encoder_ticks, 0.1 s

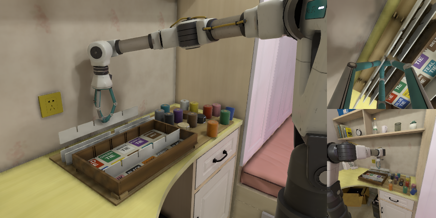R joints 81 36 -90 42 -93 78 31, 709 -332 103, 4 -1 -100, -92 40 -4, 0, tips 0 -8 199, 4 4 199, -4 4 199. Torso joints 392. Base. Camera 199 515 494, 26 -91 -34, -96 -28 0
2968,2454,1026,2531,994,2933,2399,0,0,-8,199,4,4,199,-4,4,199,392,0,0,2048

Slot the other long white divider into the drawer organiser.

2983,2459,1027,2541,995,2951,2402,12,0,7,194,-13,-8,191,13,-8,191,392,0,0,2048
